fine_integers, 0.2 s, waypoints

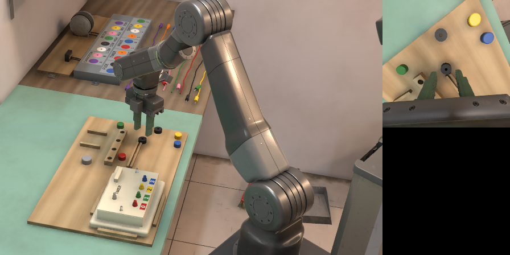R 609 -141 61, 0 1 -100, -100 -1 0, 35. Base. Camera -423 990 1107, 50 -66 -56, -76 -64 8
60894,-14099,6070,-22292,22090,65,3521,0,0,0

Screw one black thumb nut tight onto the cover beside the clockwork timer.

60952,-14035,5601,-22866,21502,80,3521,-10,14,0
